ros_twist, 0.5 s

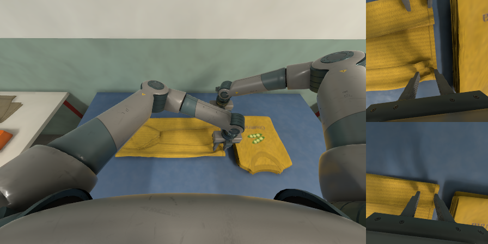R 596 -218 39, 0 0 -100, 0 -100 0, 46. L 395 -212 40, -1 0 -100, 1 -100 0, 48. Base. Head 0 56. Camera 128 -3 715, 56 0 -83, 0 -100 0

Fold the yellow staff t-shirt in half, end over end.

right_twist: {linear: {x: 0.000, y: 0.001, z: -0.024}, angular: {x: 0.00, y: 0.00, z: 0.00}}
right_gripper: {position: 0.046}
left_twist: {linear: {x: 0.000, y: -0.002, z: -0.024}, angular: {x: 0.00, y: 0.00, z: 0.00}}
left_gripper: {position: 0.048}
cmd_vel: {linear: {x: 0.000, y: 0.000}, angular: {z: 0.000}}
head: {pan: 0.00, tilt: 0.00}
